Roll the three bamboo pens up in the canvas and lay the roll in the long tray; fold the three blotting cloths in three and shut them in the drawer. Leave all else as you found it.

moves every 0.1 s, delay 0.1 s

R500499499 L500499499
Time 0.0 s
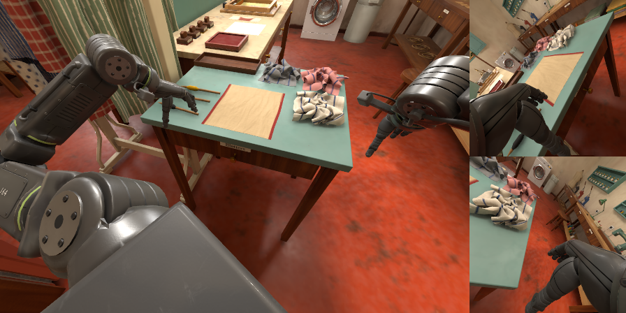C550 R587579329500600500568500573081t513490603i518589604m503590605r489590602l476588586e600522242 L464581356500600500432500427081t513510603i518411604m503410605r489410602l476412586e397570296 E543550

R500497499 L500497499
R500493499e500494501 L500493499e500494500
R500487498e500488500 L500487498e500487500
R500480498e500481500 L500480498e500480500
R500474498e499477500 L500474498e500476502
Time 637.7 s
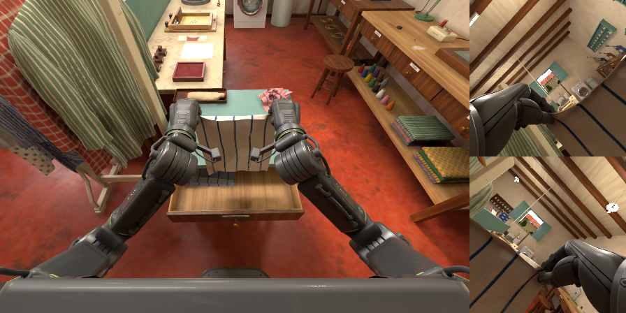C555 R529586348499568573499427568000t514531606i521541605m506539606r492536547l482535543e584615268 L476586347499568573501573432000t510463605i521460605m504457606r492464547l482465543e424617266 E500554

hold
hold
hold
hold
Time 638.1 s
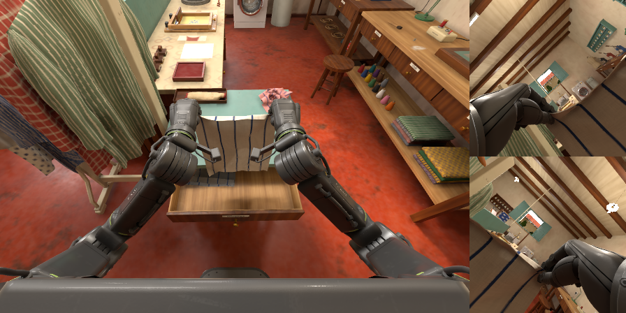C555 R529586348499568573499427568000t514531606i521541605m506539606r492536547l482535543e584615268 L476586347499568573501573432000t510463605i521460605m504457606r492464547l482465543e424617266 E500554

hold
hold
hold
hold
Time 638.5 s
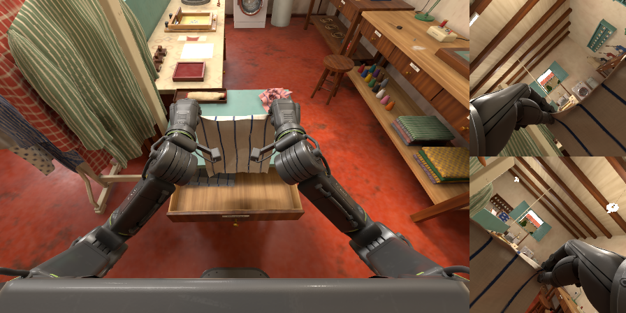C555 R529586348499568573499427568000t514531606i521541605m506539606r492536547l482535543e584615268 L476586347499568573501573432000t510463605i521460605m504457606r492464547l482465543e424617266 E500554

hold
hold
hold
B500499500
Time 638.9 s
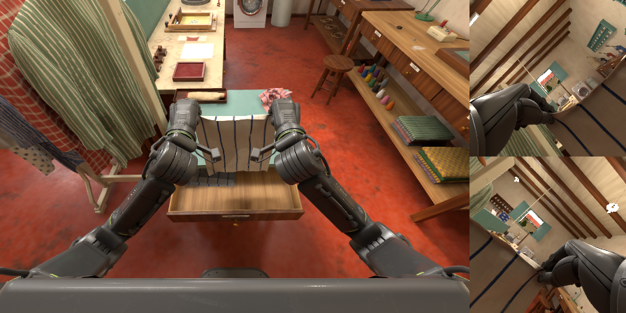C555 R529586348499568573499427568000t514531606i521541605m506539606r492536547l482535543e584615268 L476586347499568573501573432000t510463605i521460605m504457606r492464547l482465543e424617266 E500554

B500491500
B500477500
B500461500
B500451500
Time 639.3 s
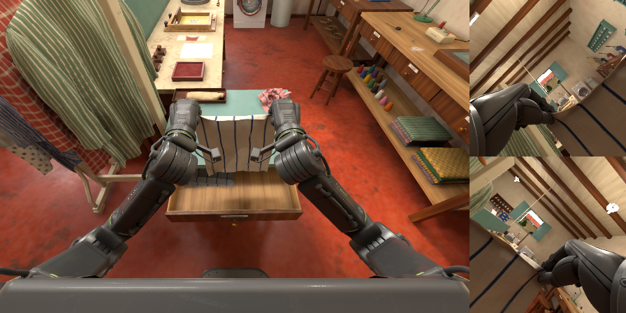C555 R529586348500568573498427568000t514531606i521541605m506539606r492536547l482535543e587615268 L477586347500568573501573432000t510463605i521460605m504457606r492464547l482465543e427617266 E500554

B500449499
B500455499
R495499499500500500500 B500467499
B500483500
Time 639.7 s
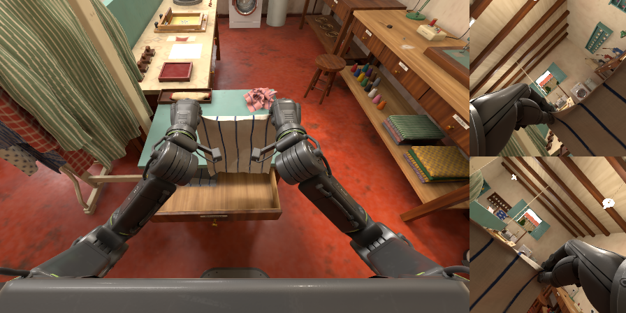C555 R528586348499568573499427568000t514531606i521541605m506539606r492536547l482535543e582615268 L475586347499568573500573432000t510463605i521460605m504457606r492464547l482465543e422618266 E500554

hold
hold
hold
hold
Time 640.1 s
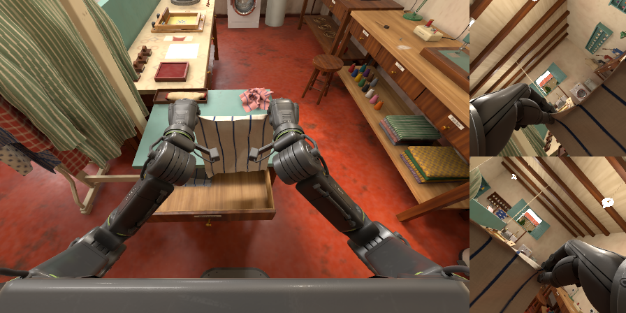C555 R528586348499568573499427568000t514531606i521541605m506539606r492536547l482535543e584615268 L475586347499568573501573432000t510463605i521460605m504457606r492464547l482465543e424617265 E500554

hold
hold
hold
hold
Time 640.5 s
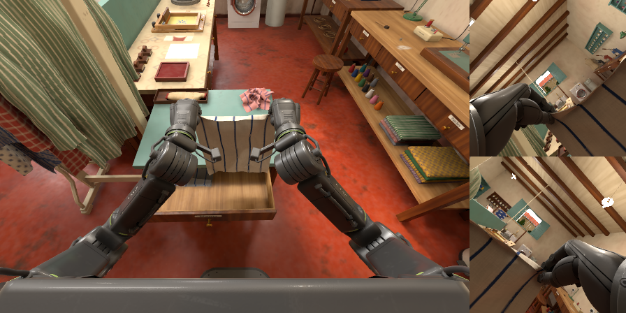C555 R528586348499568573499427568000t514531606i521541605m506539606r492536547l482535543e583615268 L476586347499568573501573432000t510463605i521460605m504457606r492464547l482465543e424618266 E500554

hold
hold
hold
hold
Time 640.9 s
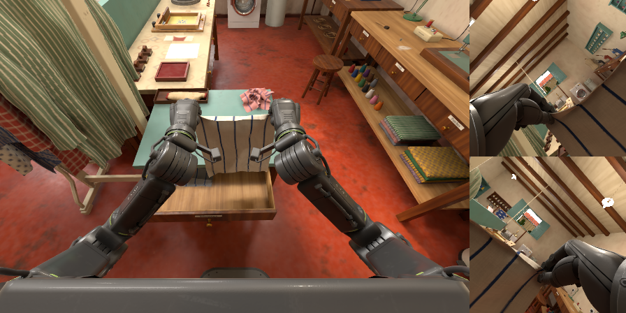C555 R529586348499568573499427568000t514531606i521541605m506539606r492536547l482535543e584615268 L476586347499568573501573432000t510463605i521460605m504457606r492464547l482465543e425617266 E500554

hold
hold
hold
hold
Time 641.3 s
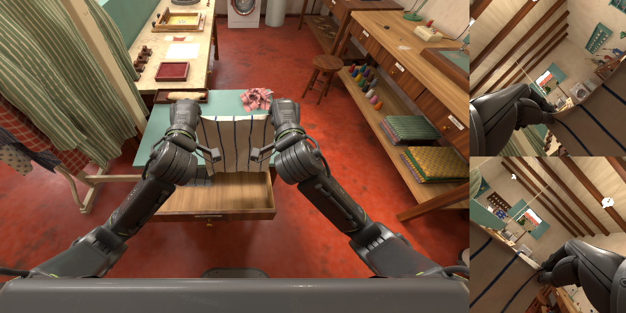C555 R529586348499568573499427568000t514531606i521541605m506539606r492536547l482535543e584615268 L476586347499568573501573432000t510463605i521460605m504457606r492464547l482465543e424617266 E500554

hold
hold
hold
hold
